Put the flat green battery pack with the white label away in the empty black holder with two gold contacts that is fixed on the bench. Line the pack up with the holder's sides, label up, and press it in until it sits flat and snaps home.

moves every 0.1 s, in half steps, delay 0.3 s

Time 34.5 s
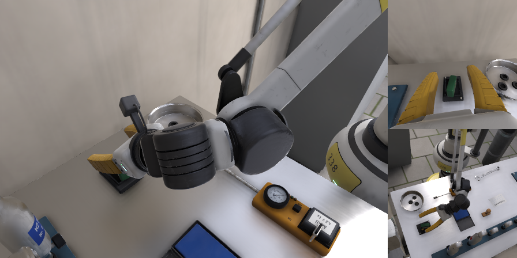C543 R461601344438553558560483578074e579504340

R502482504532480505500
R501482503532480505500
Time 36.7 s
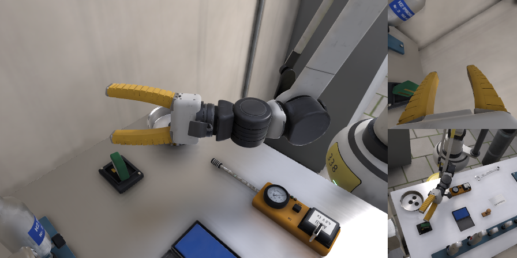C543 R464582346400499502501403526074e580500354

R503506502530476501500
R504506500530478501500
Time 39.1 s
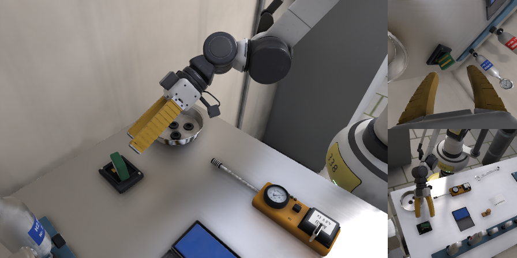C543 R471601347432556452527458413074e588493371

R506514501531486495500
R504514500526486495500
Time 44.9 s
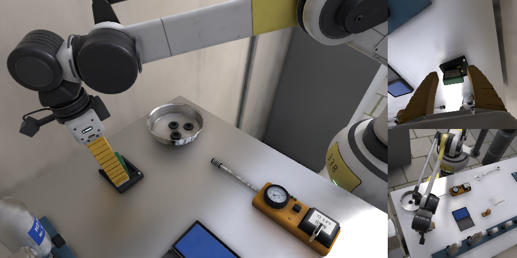C543 R460614340523597501447512584074e553533354

hold
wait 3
R500500500500500500460
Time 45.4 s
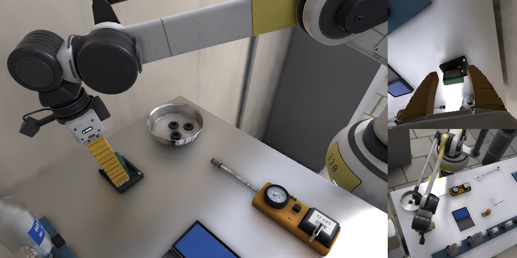C543 R460614340523597501447512584074e553533354

R500502500500500500490
R500500500500500500490
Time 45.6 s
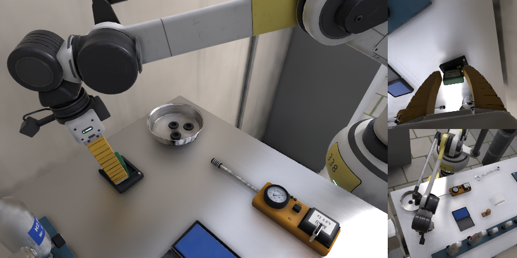C543 R460614340523597501447512584050e553533354

R500500500500500500490
hold
hold
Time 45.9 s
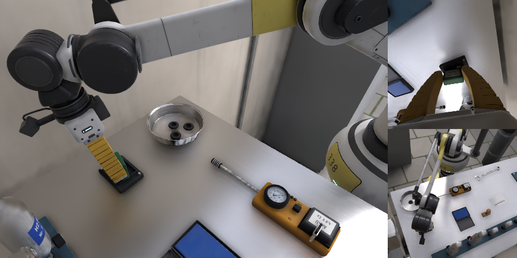C543 R460614340523597501447512584049e553533354

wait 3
R500484500499500502500
R503468499497500505500
R512464491491498516500
R521472480483496525500
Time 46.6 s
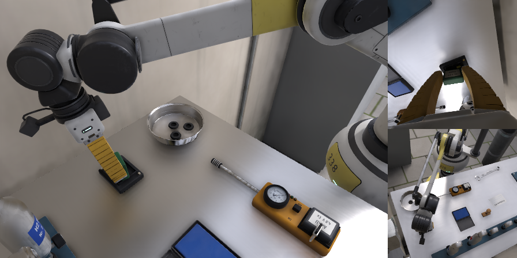C543 R460613340523597501447512584049e554532354

R526484476481496528500
R526494476479496527500
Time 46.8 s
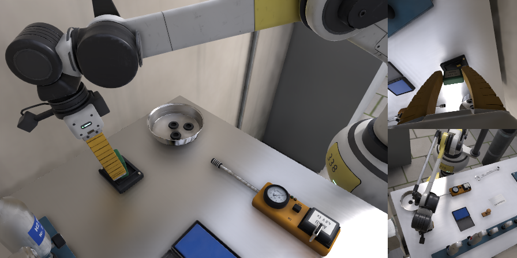C543 R460609340520598499446512583049e557525355

R525500478479496527500
R523502481481496528500
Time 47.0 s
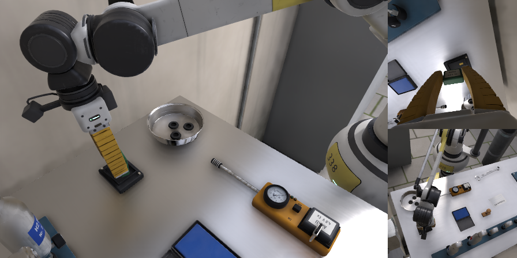C543 R463607337510599492443512581049e565514356

R521502480481496528500
R521500480479494527500
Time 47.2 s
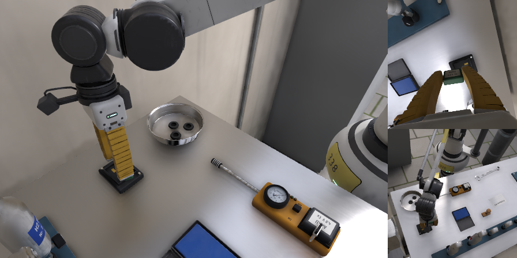C543 R466607334499599485441512580049e571507358

R521500480479494527500
R520500482481496528500
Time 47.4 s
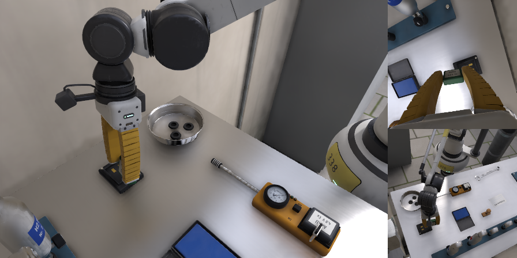C543 R468607332489597478438511578049e577502359

R520502482482496527500
R521502480479494527500
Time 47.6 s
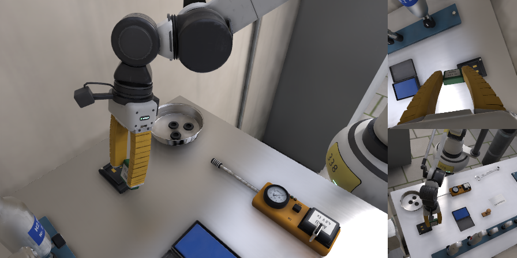C543 R471607329477592468435510575049e581498360

R521504480479494527500
R523506481482496527500
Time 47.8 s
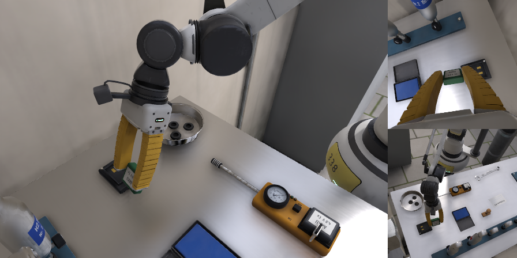C543 R473607328470588463434508574049e585496361

R523510481481496528500
R522516483481496528500
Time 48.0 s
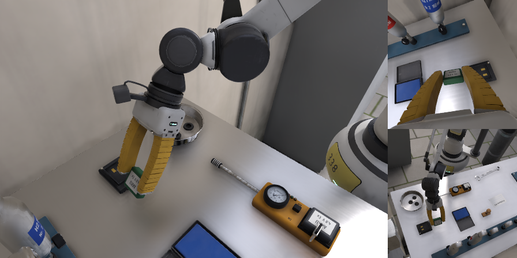C543 R475608326462581456431507572049e587494362

R520526486481494524500
R516532489485494521500
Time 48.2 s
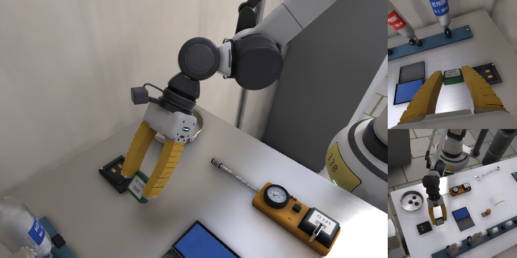C543 R478609323454573450430504571049e587494362

R510532494490496513500
R504530500
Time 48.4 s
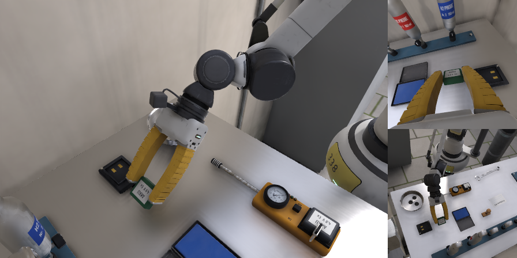C543 R480611322447564444428502570049e583497363

R502524504500500500500
R506518506
